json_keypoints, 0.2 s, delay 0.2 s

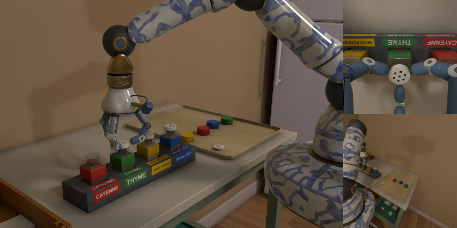R 454 388 105, 2 0 -100, 48 88 1, 41, tips 0 -29 132, 24 14 132, -25 14 133. Base. Camera -204 930 444, 64 -71 -29, -74 -67 0
{"arm": {"points": [451.2, 388.0, 225.4, 439.0, 361.2, 105.1, 468.5, 414.8, 105.7], "thumb": [0.0, -28.9, 132.2], "index": [24.3, 13.8, 132.1], "middle": [-25.2, 14.0, 132.8]}, "base": [0.0, 0.0, 0.000]}

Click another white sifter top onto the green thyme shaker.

{"arm": {"points": [450.8, 387.4, 235.8, 442.8, 368.3, 115.6, 463.8, 406.4, 116.1], "thumb": [0.0, -22.7, 131.2], "index": [18.0, 11.0, 131.1], "middle": [-18.1, 11.1, 131.0]}, "base": [0.0, -0.1, 0.000]}
